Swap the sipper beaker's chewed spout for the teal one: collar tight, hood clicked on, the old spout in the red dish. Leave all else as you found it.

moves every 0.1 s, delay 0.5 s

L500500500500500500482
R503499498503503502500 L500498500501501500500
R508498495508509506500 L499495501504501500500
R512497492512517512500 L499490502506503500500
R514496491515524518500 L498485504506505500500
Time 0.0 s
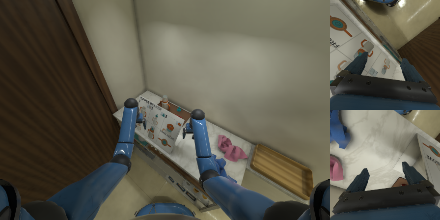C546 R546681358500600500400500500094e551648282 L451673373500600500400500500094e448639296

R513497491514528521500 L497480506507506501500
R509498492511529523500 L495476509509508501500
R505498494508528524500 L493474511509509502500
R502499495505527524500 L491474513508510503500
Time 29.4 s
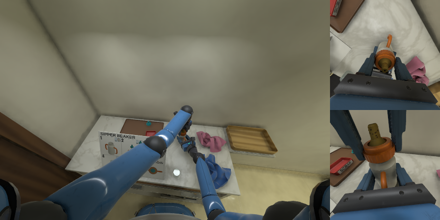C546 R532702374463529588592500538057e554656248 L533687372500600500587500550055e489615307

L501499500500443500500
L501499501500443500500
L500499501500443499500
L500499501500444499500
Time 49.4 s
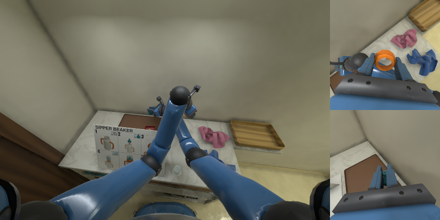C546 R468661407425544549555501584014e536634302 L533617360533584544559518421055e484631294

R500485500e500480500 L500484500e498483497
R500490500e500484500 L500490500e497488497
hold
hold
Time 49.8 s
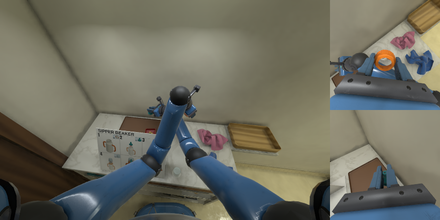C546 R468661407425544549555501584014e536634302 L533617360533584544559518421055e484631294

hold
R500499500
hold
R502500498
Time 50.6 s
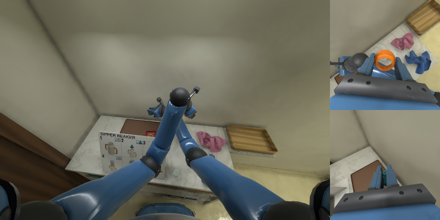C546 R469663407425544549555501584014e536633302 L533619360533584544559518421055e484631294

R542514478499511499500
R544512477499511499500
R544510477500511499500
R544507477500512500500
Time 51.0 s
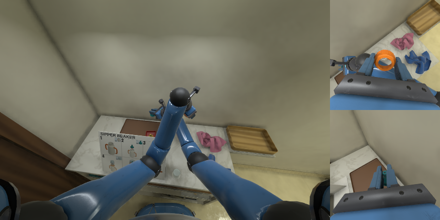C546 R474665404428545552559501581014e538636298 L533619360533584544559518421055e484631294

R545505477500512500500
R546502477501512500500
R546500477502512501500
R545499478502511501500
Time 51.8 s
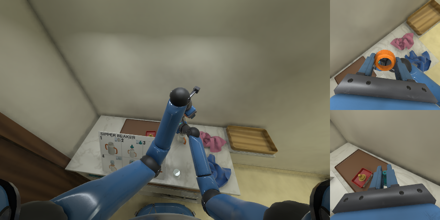C546 R514673384451547574583500556014e551654264 L533619360533584544559518421055e484631294

R502505499
R500501500
hold
hold
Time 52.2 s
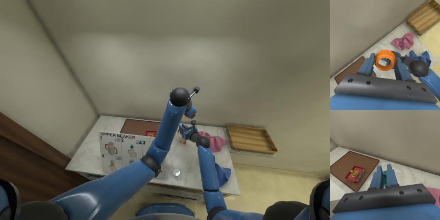C546 R530673376461544581590500543014e554656250 L533619360533584544559518421055e484631294

hold
R500503499
R499507499
R499508500
R499506500
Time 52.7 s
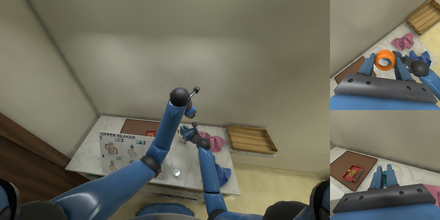C546 R531675376463544582591500542014e554656248 L533619360533584544559518421055e484631294

R500503500
R500501499
hold
hold
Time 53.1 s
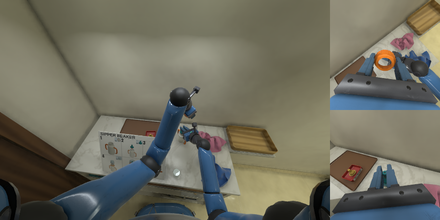C546 R531677375462544582591500542014e554656248 L533619360533584544559518421055e484631294

R500500500500500500540
R500500500500500500540
R500500500500500500540
R500500500500500500540
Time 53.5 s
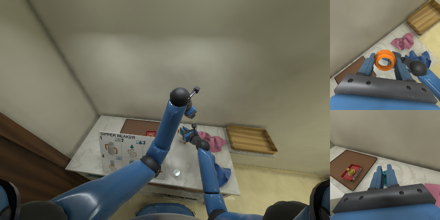C546 R531678376462544582591500542014e554656248 L533619360533584544559518421055e484631294

R500500500500500500540
R500499500500500500540
R500499500500500500527
hold
R500501499 L500501500
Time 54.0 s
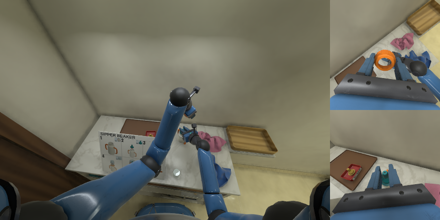C546 R531678375462544582591500542030e554656248 L533619360533584544559518421055e484631294

R502504496 L500506502498500501500
R503508493501500500500 L500513504496499503500
R503517492503500501500 L500525509491498505500
R502526494505500502500 L500536513487497508500
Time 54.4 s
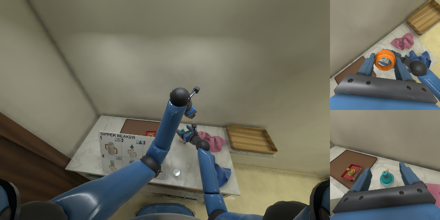C546 R531678375462544582591500542078e554656248 L533619360533584544559518421055e484631294

R502531497506501503500 L500542515484496511500
R501533499506501503500 L501544515482496512500
R500529501505501503500 L501544515482496512500
R499523504504501502500 L500544513484497511500
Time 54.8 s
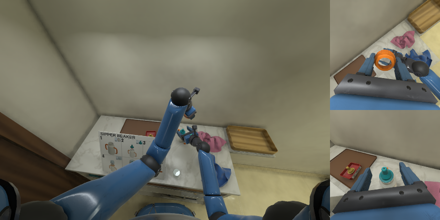C546 R532681374462542582591500542078e554656246 L533623362530587540559516421055e484631294

R498517504503501501500 L499545509489497508500
R498512504503501501500 L499545506493498505500
R498506502 L500541503497499502500
L500534501
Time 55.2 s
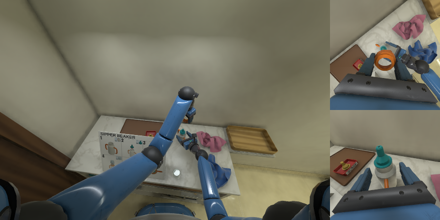C546 R532695372461534586591500541078e554656244 L534643368512598516562506421055e486625300

L500525500500500500500
L500516500
L501508500
hold
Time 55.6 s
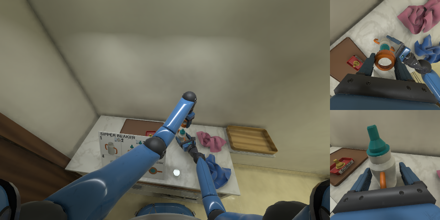C546 R532702374462529588592500539078e554656247 L533663372500600500564500423055e489616306

hold
hold
hold
hold
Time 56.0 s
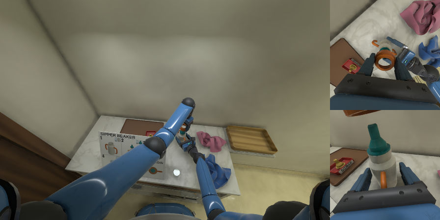C546 R532702374462529588592500539078e554656248 L533673372500600500564500423055e489616306

L500499499
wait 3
R500500500500500500460
R500500500500500500460
R500499500500500500460
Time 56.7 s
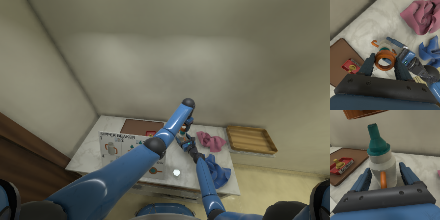C546 R532702374462529588592500540078e554656248 L533673372500600500564500423055e489616306

hold
R500500500500500500460
R500500500500500500490
R500500499500500500490 L500502500
R500500499500500500490 L499506500
L499511501
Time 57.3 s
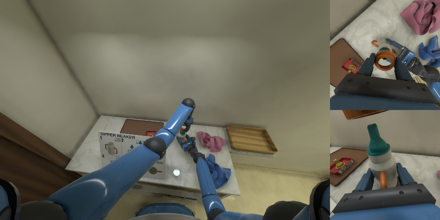C546 R532702374462529588592500540058e554656248 L533673372500600500564500423055e489616306

L499517501
L500517500
L500514499
L500508499
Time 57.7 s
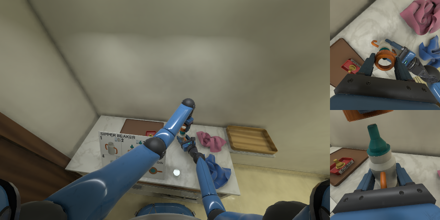C546 R532702374462529588592500540057e554656248 L533674372500600500564500423055e489616306

L500503500
hold
L500500500
hold
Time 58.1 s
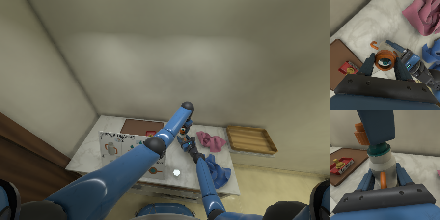C546 R532702374462529588592500540057e554656248 L533681372500600500564500423055e489616306

L500502499
L500507499
L500511499
L500511499
L500507500
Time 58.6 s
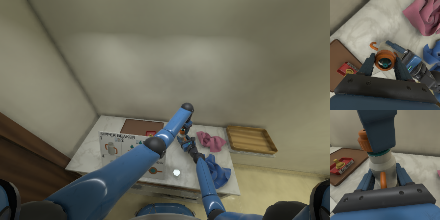C546 R532702374462529588592500540057e554656248 L533682372500600500564500423055e489615306

L500503500
L500502501501508500500
L500502501501521500500
L500502501500535500500
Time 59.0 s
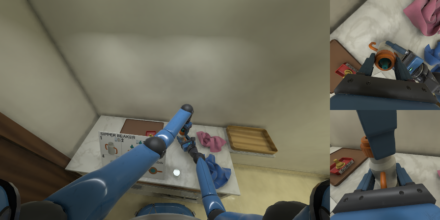C546 R532702374462529588592500540057e554656248 L533685372500600500564500423055e489615307

L500502501500548500500
L500502501501554499500
L500502501501556499500
L500502501500556500500
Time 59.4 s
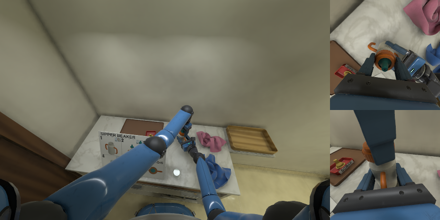C546 R532702375462528588592500539057e554656248 L533687372500600500560500420055e489615307

L500502501501556500500
L500502501501557500500
L500502501501557500500
L500501501500556500500
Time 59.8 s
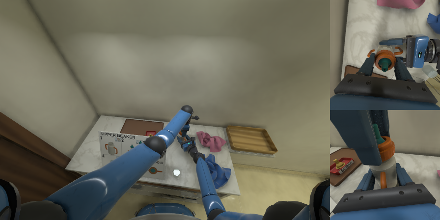C546 R532702375462529588592500539057e554656248 L533687372500600500498500400055e489615307

L501501501500556500500
L501501501501556499500
L501501501501557499500
L501501501501557500500
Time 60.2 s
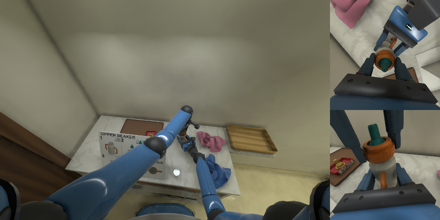C546 R532702375462529588592500539057e554656248 L533687372500600500423500436055e489615307

L501501501501556500500
L501501501500556499500
L501501501500557499500
L501501501501556499500
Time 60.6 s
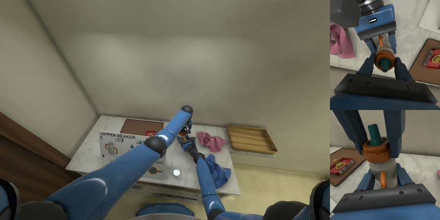C546 R532702374462529588592500539057e554656248 L533687372500600500401500516055e489615307

L501501501501556500500
L501500501500557500500
L501500501500557499500
L501500501500551499500
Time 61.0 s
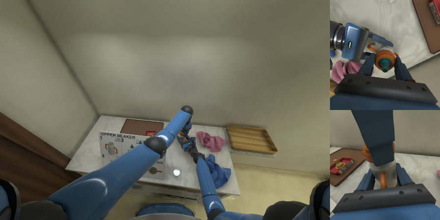C546 R532702374462529588592500539057e554656248 L533687372500600500447500585055e489615307

L501500500501542500500
L501500500501529500500
L501500501500513499500
hold
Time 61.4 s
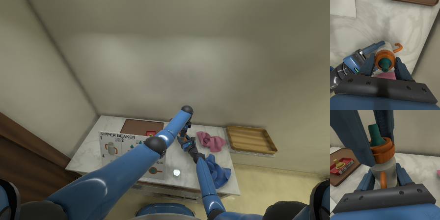C546 R532702374462529588592501539057e554656248 L533687372500600500530500595055e489615307

hold
L501500500500500500513
hold
hold
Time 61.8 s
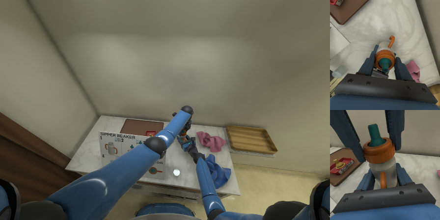C546 R532702374462528588592501539057e554656248 L533687372500600500580500560055e489615306

hold
hold
hold
L500499500501498500500
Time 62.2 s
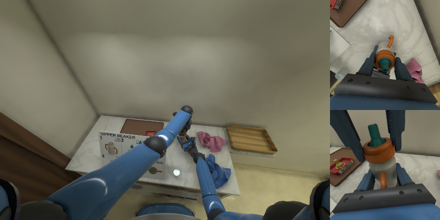C546 R532702374462529588592501539057e554656248 L533687372500600500582500558055e489615307

L500499500501486500500
L499500500500471500500
L499500500499457500500
L500500500500447499500
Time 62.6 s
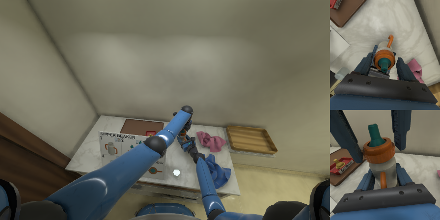C546 R532702374462529588592500539057e554656248 L533687372500600500582500557068e489615307

L500500500500443500500
L500500500500443500500
L500499500500443500500
L500500499500443500500
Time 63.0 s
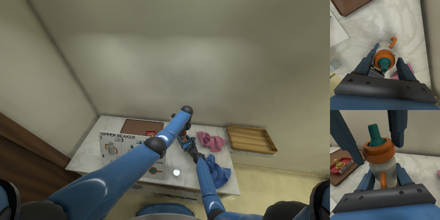C546 R532702374462529588592500540057e554656248 L533687372500600500560500580068e489615306

L500499500500443500500
L500499500500443499500
L500500500500443499500
L500500500499443500500
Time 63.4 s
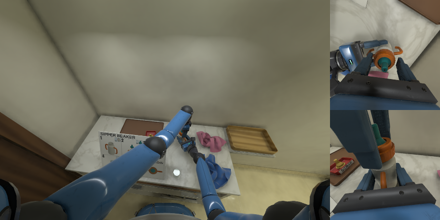C546 R532702374462529588592500540057e554656248 L533687372500600501478499598068e489615307

L500500500499443500500
L500499500500443500500
L500500500500443500500
L500500500500443500500
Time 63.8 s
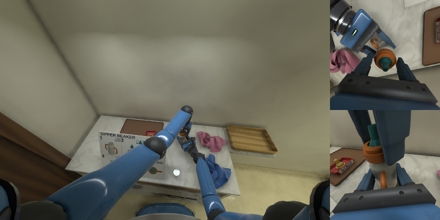C546 R532702374462529588592500540057e554656248 L533687372500600501411500545068e489616306

L500499500500443500500
L500499500500444500500
L500500500500452500500
L500500500500464500500
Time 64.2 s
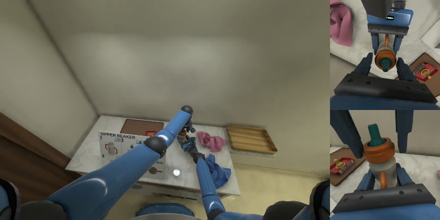C546 R532702374462529588592500540057e554656248 L533687372500600500408500460068e489615307

L500499500500480500500
hold
hold
hold
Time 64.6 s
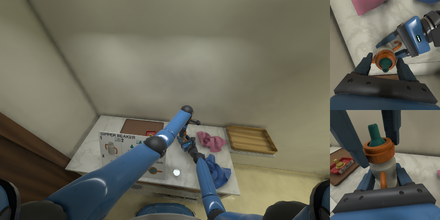C546 R532702374462529588592500540057e554656248 L533687372500600500470500405068e489615307

L500500500500500500460
L500500500500500500460
L500500500501500500460
hold
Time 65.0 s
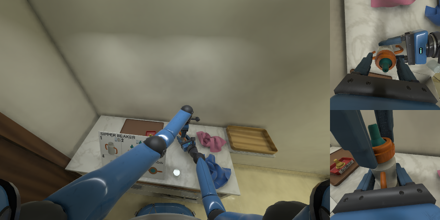C546 R532702374462529588592500540057e554656248 L533687372500600500495500400068e489614307

hold
L500500501500500500460
L500500501500500500490
L500500501500500499490
L500500501500508499490
L500500500500521500500
